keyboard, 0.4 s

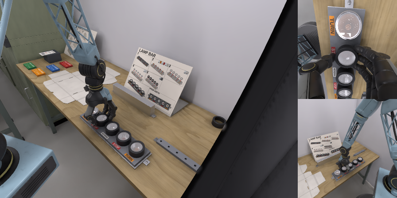R -215 584 646, 2 100 2, 68 -3 73, 63, tips 0 -46 175, 30 28 178, 0 40 178, -30 27 177. Camera 1487, 2 58 82, 100 -4 0

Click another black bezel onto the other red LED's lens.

> r10 w1 z2 thumb 0 -25 5 index 0 13 3 middle 0 13 2 ring 0 13 3
